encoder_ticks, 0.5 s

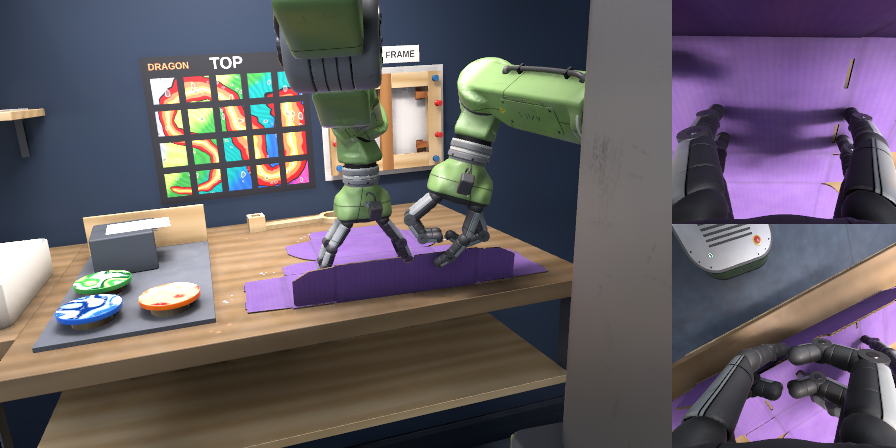R joints -11 -8 42 62 55 -114 -21, 480 -45 58, 0 30 -95, 33 90 29, 0, tips 1 -3 149, 18 11 108, -18 11 108, -18 -10 107. L joints -17 27 27 25 28 -93 -45, 582 47 14, 1 0 -100, 0 100 0, 126, tips 18 75 147, 18 -75 146, -18 -74 147, -18 74 146. Torso joints 817. Base. Camera -223 229 320, 95 -16 -26, -18 -98 -6
1927,1959,2530,2751,2673,755,1807,0,1,-3,149,18,11,108,-18,11,108,-18,-10,107,1857,2352,2351,2332,2362,989,1531,126,18,75,147,18,-75,146,-18,-74,147,-18,74,146,817,0,0,2048

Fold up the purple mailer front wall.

1999,2055,2450,2699,2738,780,1492,0,-1,5,144,18,11,108,-18,12,108,-18,-11,109,1856,2362,2323,2324,2351,1014,1518,118,18,70,148,18,-73,147,-18,-74,147,-18,71,148,816,0,0,2048
